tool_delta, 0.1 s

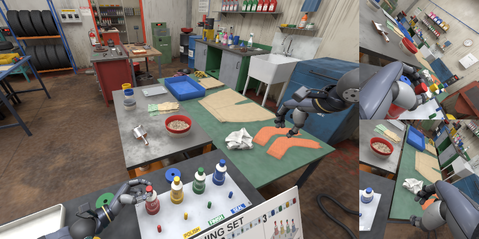R 343 318 399, 0 100 1, -4 -1 100, 32, tips 15 23 124, 24 71 126, 6 71 125, -10 41 66, -22 40 59. L -114 545 323, 99 5 14, 14 0 -99, 18, tips 15 -30 124, 24 -63 125, 6 -64 125, -10 -43 56, -22 -42 51. Base. Head 0 35. Camera 1539, 0 57 82, 100 0 0

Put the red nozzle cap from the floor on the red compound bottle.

R500500500500500500501t500501500i500500500m500500500l500500500 L497500500500500500485t501491498i499506498m500503499r500500500l500500500 B500500500 E501500
